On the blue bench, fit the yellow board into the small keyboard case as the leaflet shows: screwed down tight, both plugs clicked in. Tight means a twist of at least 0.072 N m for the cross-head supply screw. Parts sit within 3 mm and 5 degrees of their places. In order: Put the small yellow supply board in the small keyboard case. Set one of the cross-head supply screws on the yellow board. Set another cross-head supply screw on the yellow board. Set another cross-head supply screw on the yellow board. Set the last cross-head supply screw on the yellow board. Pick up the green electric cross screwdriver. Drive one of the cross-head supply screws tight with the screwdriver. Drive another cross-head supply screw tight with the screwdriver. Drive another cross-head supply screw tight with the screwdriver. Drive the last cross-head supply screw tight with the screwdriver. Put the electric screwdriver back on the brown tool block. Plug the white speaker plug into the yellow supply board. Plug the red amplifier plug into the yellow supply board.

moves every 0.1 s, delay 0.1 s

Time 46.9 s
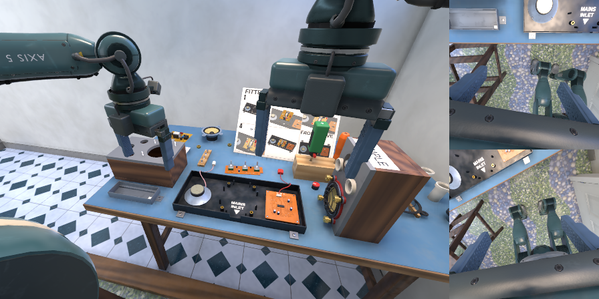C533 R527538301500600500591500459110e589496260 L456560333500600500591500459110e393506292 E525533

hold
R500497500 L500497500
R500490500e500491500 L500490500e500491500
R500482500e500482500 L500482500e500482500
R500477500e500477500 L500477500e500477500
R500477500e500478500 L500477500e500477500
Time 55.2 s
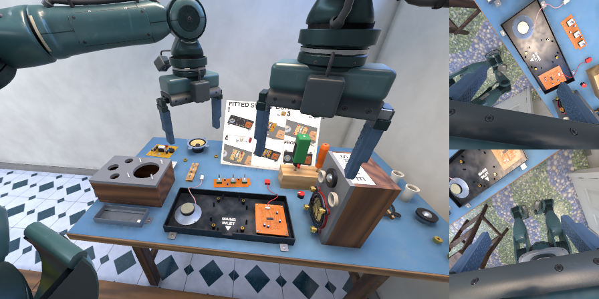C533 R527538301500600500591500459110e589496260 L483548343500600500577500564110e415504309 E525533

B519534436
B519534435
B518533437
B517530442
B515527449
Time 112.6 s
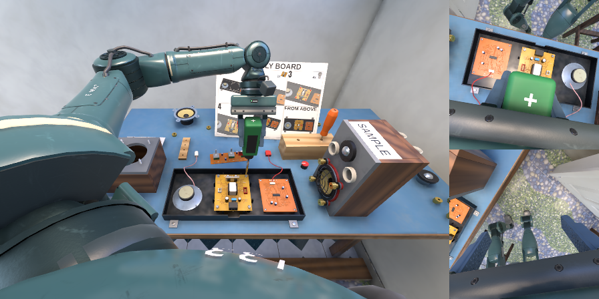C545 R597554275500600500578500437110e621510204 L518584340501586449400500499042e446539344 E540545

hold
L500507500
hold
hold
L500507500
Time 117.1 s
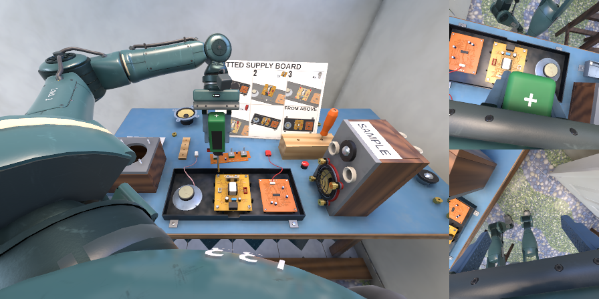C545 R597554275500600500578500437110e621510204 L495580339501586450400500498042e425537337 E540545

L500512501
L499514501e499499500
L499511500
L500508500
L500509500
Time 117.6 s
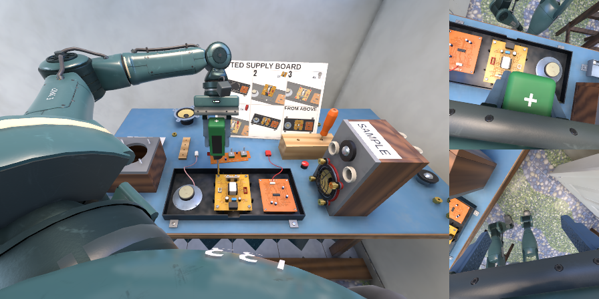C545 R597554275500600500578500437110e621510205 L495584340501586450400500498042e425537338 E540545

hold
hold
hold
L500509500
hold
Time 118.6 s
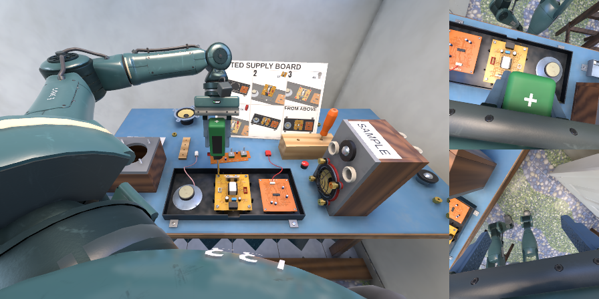C545 R597554275500600500578500437110e621510205 L495584340501586449400500498042e426537338 E540545

hold
hold
L499509500
hold
hold
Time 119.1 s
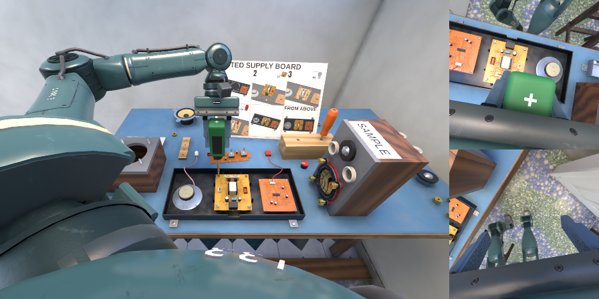C545 R597554275500600500578500437110e621510205 L495584340501586450400500498042e426538338 E540545

hold
hold
L500508500
hold
L500508500
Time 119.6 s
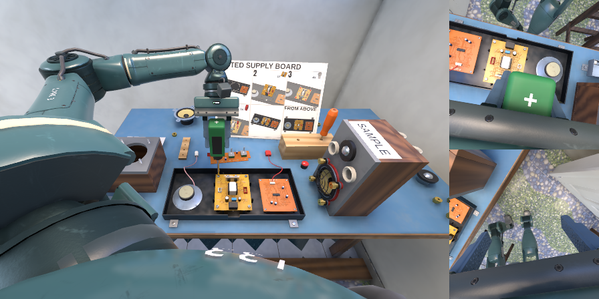C545 R597554275500600500578500437110e621510205 L495585340501586450400500498042e426538338 E540545

hold
hold
hold
hold
L500507500
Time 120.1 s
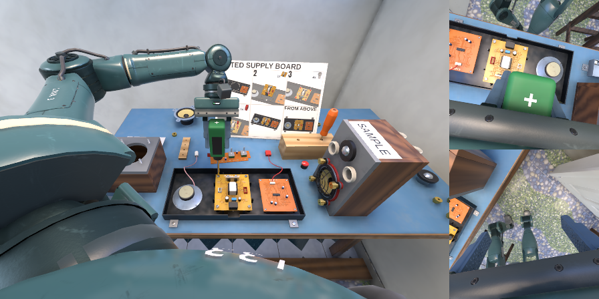C545 R597554275500600500578500437110e621510204 L495585340501586450400500498042e426538338 E540545

L500507500500501500500
hold
hold
hold
hold
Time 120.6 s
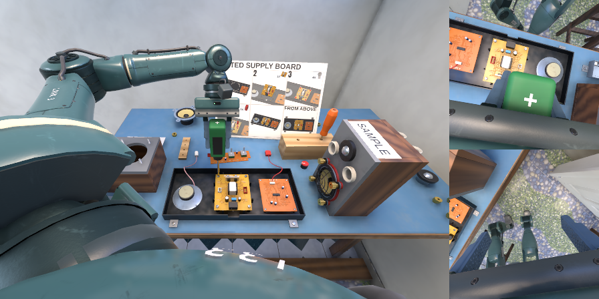C545 R597554275500600500578500437110e621510205 L495585340501586450400499497042e426538338 E540545

L499493499
L499481494
L499474476
L500469455
L500485446
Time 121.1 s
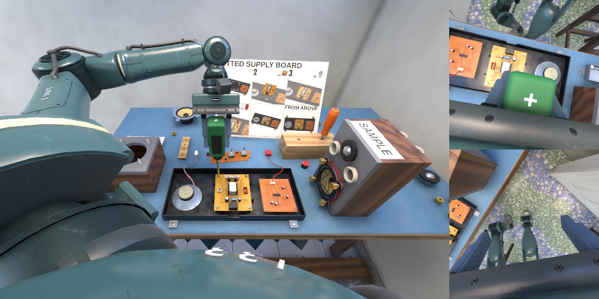C545 R597554275500600500578500437110e621510204 L495579333501587450400500499042e424537336 E540545

L500499449
L500506459
L500508470
L500506485
hold
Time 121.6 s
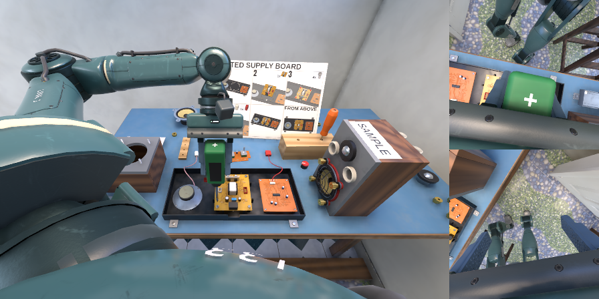C545 R597554275500600500578500437110e621510204 L495579312500586450400500499042e420537335 E540545

L500500500
hold
L500501500
L500506500
L500512500
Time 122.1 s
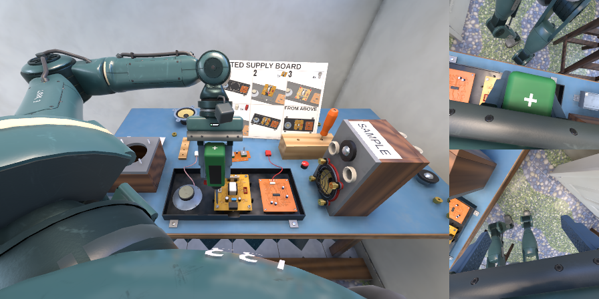C545 R597554275500600500578500437110e621510204 L495580312500586450400500499042e420537335 E540545

L500513500
L500511500
L500508500
L500510500
hold
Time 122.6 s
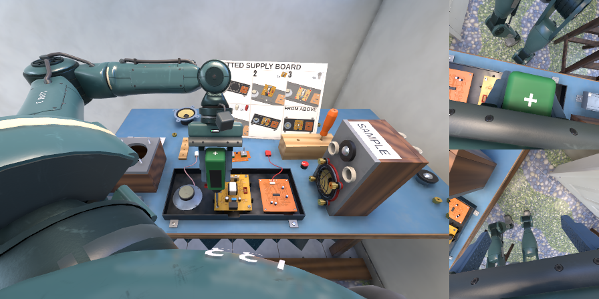C545 R597554275500600500578500437110e621510205 L495584312500586450400500499042e420538335 E540545

hold
hold
L499510500
hold
hold
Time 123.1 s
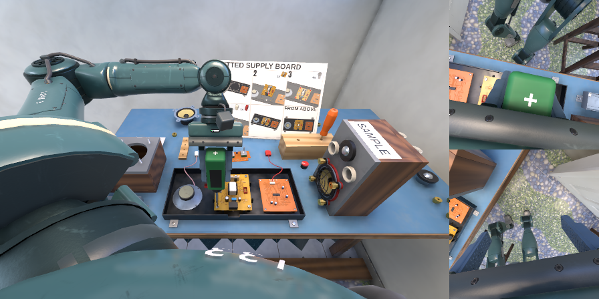C545 R597554275500600500578500437110e621510205 L495584312500586450400500499042e420538335 E540545

L500510500
hold
hold
L499510500
hold
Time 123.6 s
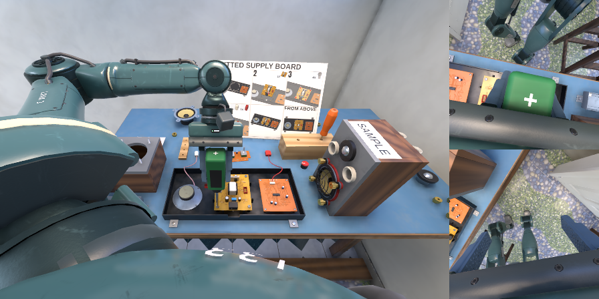C545 R597554275500600500578500437110e621510205 L495584312500586449400499499042e420538335 E540545

hold
hold
hold
hold
hold
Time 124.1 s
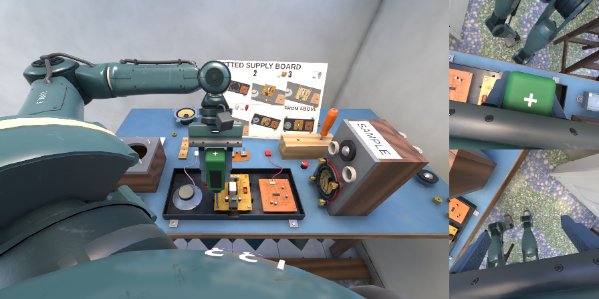C545 R597554275500600500578500437110e621510205 L495584312500586449400500499042e420538335 E540545

hold
L500509500
hold
hold
L499509500
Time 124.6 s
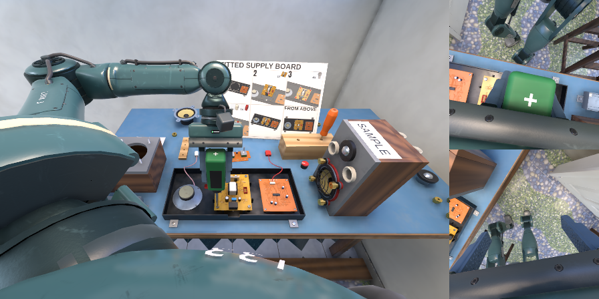C545 R597554275500600500578500437110e621510205 L495585312500586449400499499042e420538335 E540545

hold
hold
hold
hold
hold
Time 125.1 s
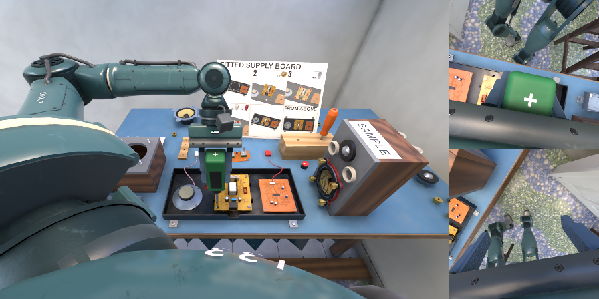C545 R597554275500600500578500437110e621510205 L495585312501586450400500498042e420538335 E540545

hold
hold
hold
L500494500
L503481500e504493503
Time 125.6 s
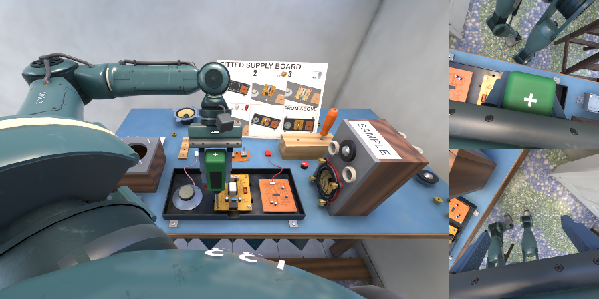C545 R597554275500600500578500437110e621510204 L495585312501586449400500497042e420538335 E540545

L517469500e518489511
L534459500
L544482500
L547502501
L536513500
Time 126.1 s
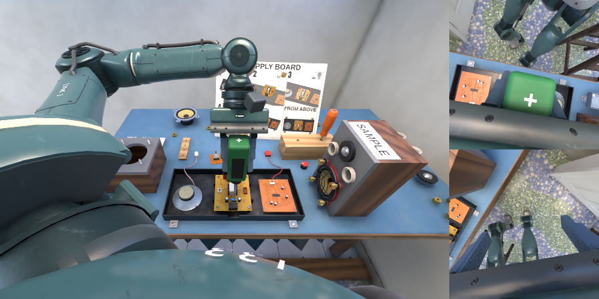C545 R597555275500600500578500437110e621510204 L509575312500586450400500499042e432536340 E540545

L523517499
L510513500
hold
hold
hold
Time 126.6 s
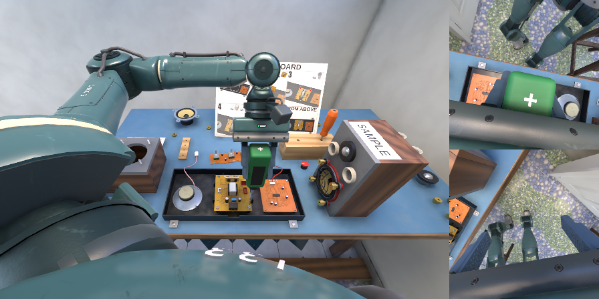C545 R597555275500600500578500437110e621510204 L518581312500586449400500499042e443538344 E540545

L500505501
L500511501e499501500
L500513500e499501500
L500510500
L500508500
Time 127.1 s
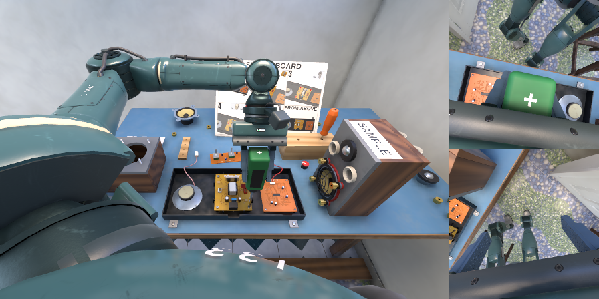C545 R597554275500600500578500437110e621510204 L518584312501586449400500499042e443538344 E540545

L500509501
hold
hold
L499510500
hold
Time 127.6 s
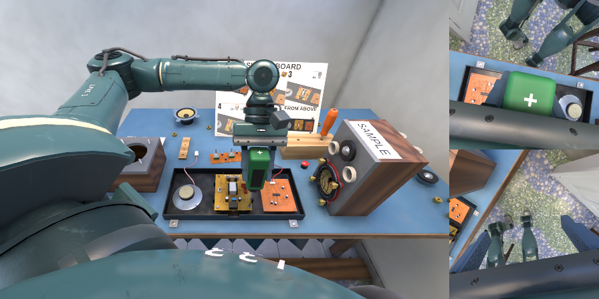C545 R597554275500600500578500437110e621510205 L518584312500586449400500499042e443538344 E540545

hold
hold
hold
hold
hold
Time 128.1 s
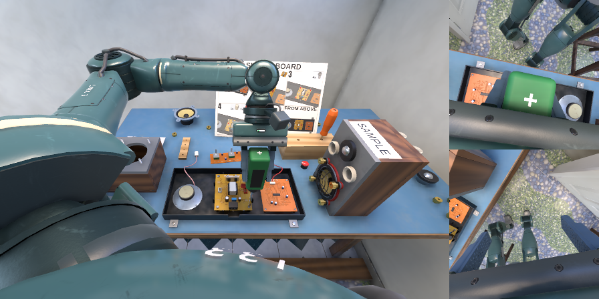C545 R597554275500600500578500437110e621510204 L518584312500586449400500499042e443538344 E540545

L500509500
hold
hold
L499509500
hold
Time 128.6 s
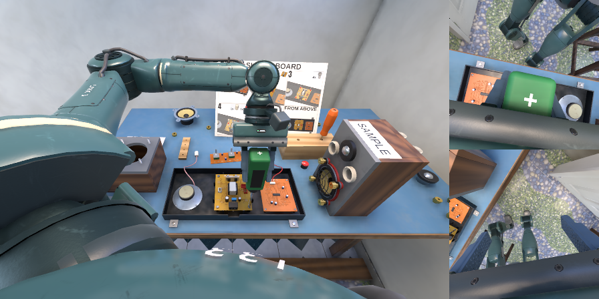C545 R597554275500600500578500437110e621510204 L518584312500586449400500499042e443539344 E540545

hold
hold
hold
L500509500
hold
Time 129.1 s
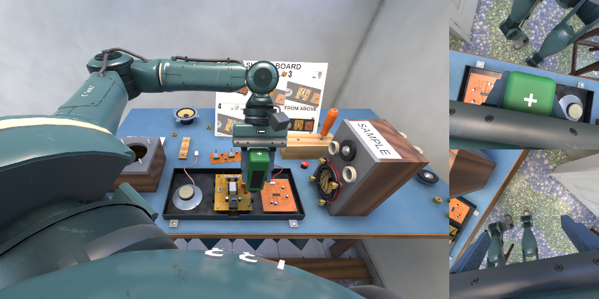C545 R597554275500600500578500437110e621510204 L518584312500586449400500499042e443539344 E540545

hold
hold
hold
hold
hold
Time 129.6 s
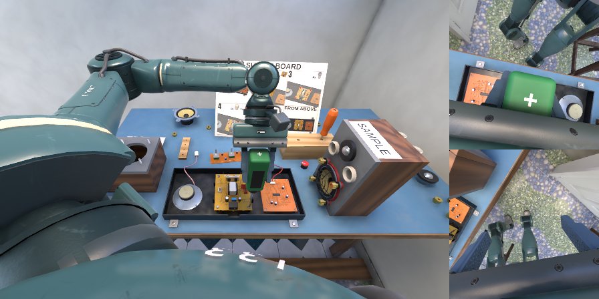C545 R597554275500600500578500437110e621510204 L518585312500586449400500499042e443539344 E540545

hold
hold
hold
hold
hold
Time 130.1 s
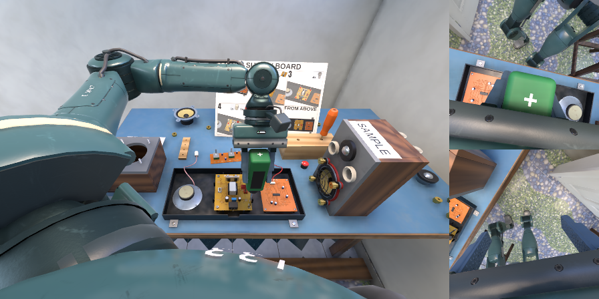C545 R597554275500600500578500437110e621510205 L519585312501586450400499497042e443539344 E540545

hold
L499495501500501499500
L501482503500498499500
L508472509501492500500
L514471515501486501500
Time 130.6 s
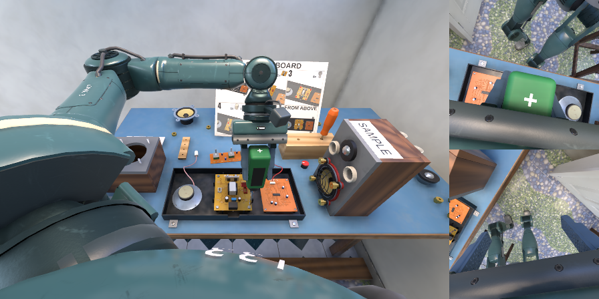C545 R597554275500600500578500437110e621510204 L519580313503586449400500494042e442538343 E540545

L519479520500482500500
L521483524500481500500
L522484525500481500500e507491501
L523485525500482500500e506491501
L523486525501482500500e507492501
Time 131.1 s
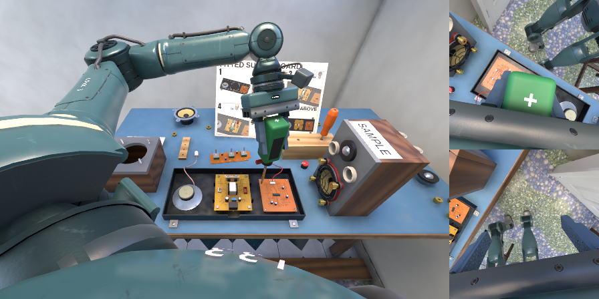C545 R597554275500600500578500437110e621510204 L529570324518586453407499463042e445534344 E540545

L522487526501481500500e508494501
L522488526500481499500e509494501
L523489526500482499500e511494501
L523491527501482500500e512495501
L523492528501482500500e514494501
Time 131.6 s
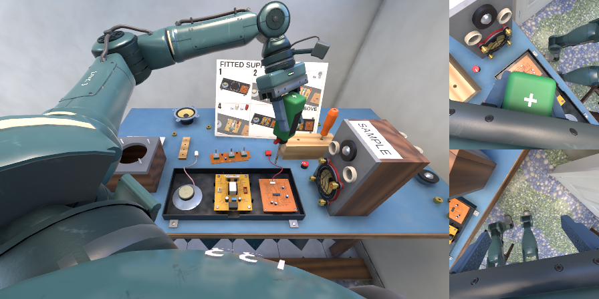C545 R597554275500600500578500437110e621510204 L541564338533586462425500434042e450530345 E540545

L523494528500481500500e515496501
L523495528500481500500e514494500
L523497528500482500500
L522498529501482500500
L522501528501481500500
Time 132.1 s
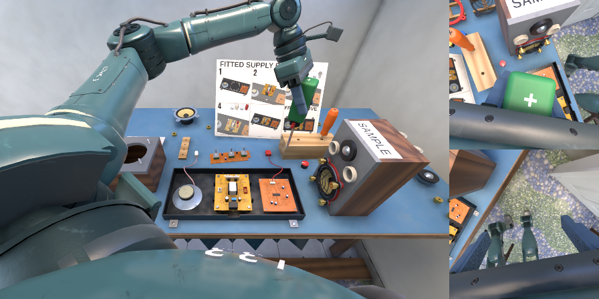C545 R597554275500600500578500437110e621510204 L553562353543586475451499413042e458527345 E540545

L523502528501481499500
L523503528500482500500
L522503529500482500500
L522504529501481500500e523496497
L520506527501482500500e521496496
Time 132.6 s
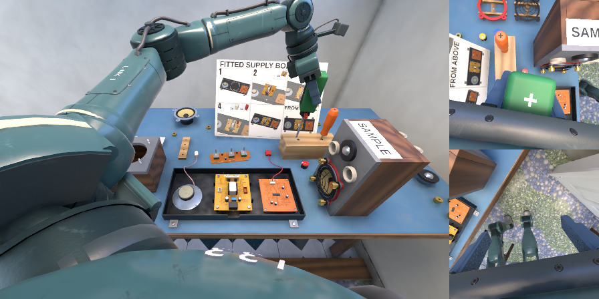C545 R597554275500600500578500437110e621510204 L565563369549587491483499402042e468527344 E540545

L515508520500486499500
L510510513500491499500
L504507507500495500500
hold
hold
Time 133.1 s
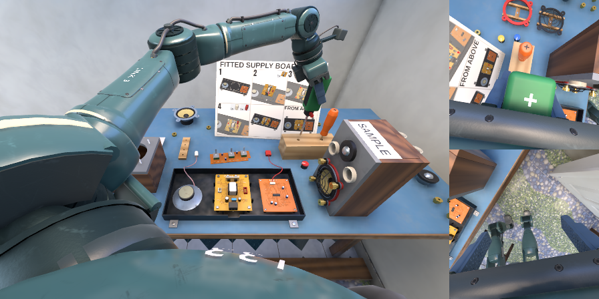C545 R597554275500600500578500437110e621510204 L571568377550586500502499400042e476528343 E540545

hold
hold
L500508500
L501516500
L501519501
L500517500
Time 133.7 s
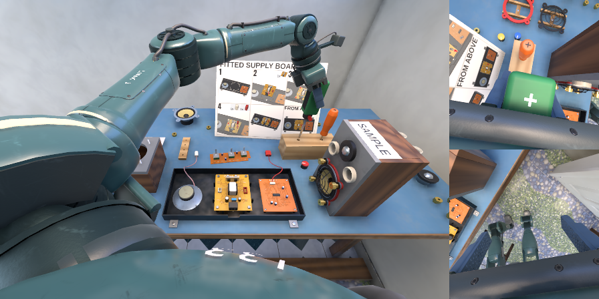C545 R597554275500600500578500437110e621510204 L571572377550586500501500400042e476529343 E540545

L499519499
L499523499
L500525500e500509500
L500523500e500508500
L500518500e501506500
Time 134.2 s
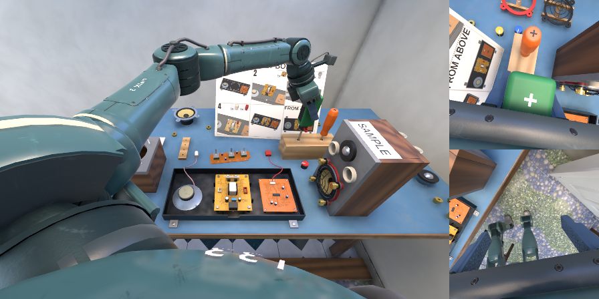C545 R597554275500600500578500437110e621510204 L571584377550586500502500400042e476535344 E540545

L500513499
L500507499
hold
hold
L500500500500500500520
hold
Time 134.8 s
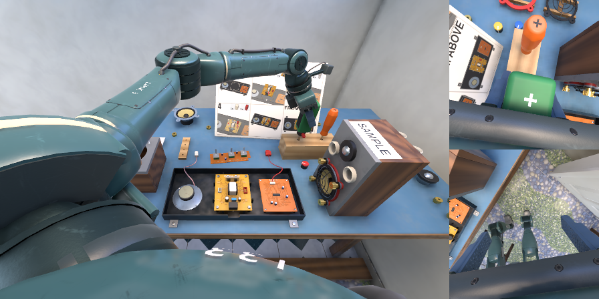C545 R597554275500600500578500437110e621510204 L571589377550586500502500400042e476537344 E540545

hold
hold
hold
hold
hold
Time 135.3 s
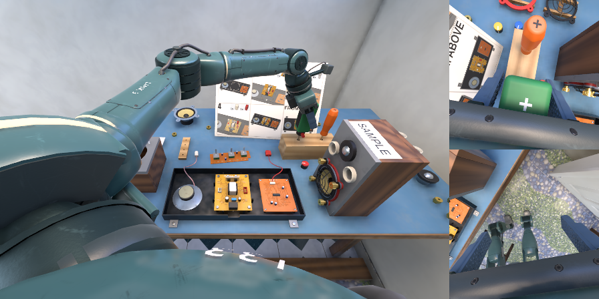C545 R597554275500600500578500437110e621510204 L571589377550586500502500400062e476537344 E540545

hold
L500486500
L500472500
L500462501
L498463500500499500500
L493468500500495499500
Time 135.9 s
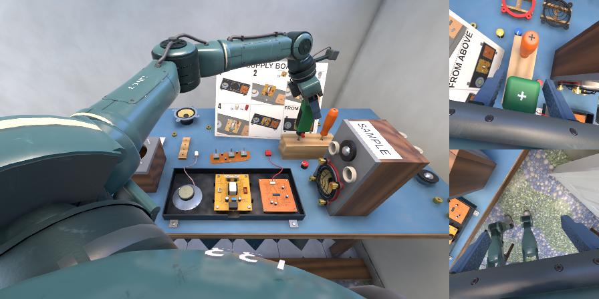C545 R597554275500600500578500437110e621510204 L571577377550586501502500400062e476533344 E540545

L485477500500491499500
L475492500501486499500e467490504
L468507499500482499492e459493503
L465515498500481498500
L465517498500481498476
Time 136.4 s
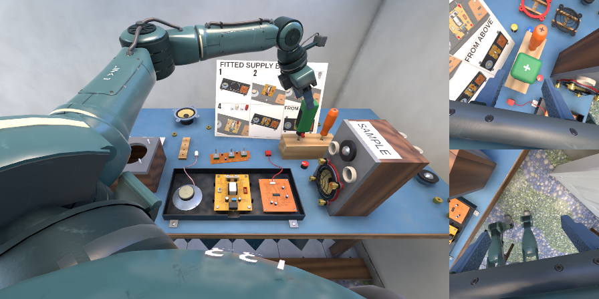C545 R597554275500600500578500437110e621510204 L559572377550585513525500403054e463527345 E540545

L465517499500481498500
L465517499500480498482
L465518499501480498500
L465518499501480498500
L465518499501480499500
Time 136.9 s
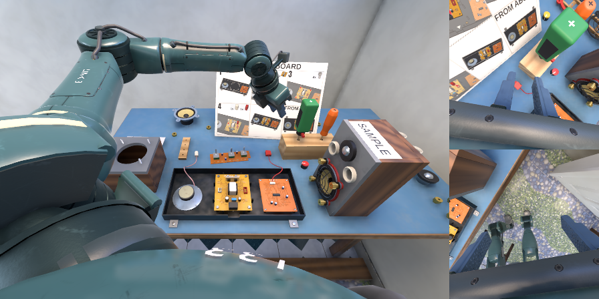C545 R597554275500600500578500437110e621510204 L541581376546583532557500418027e444529344 E540545

L465517499501481499500
L465517498501481499500
L464517498501480499500
L464517498501480499500e481504493
L464517499501480499500
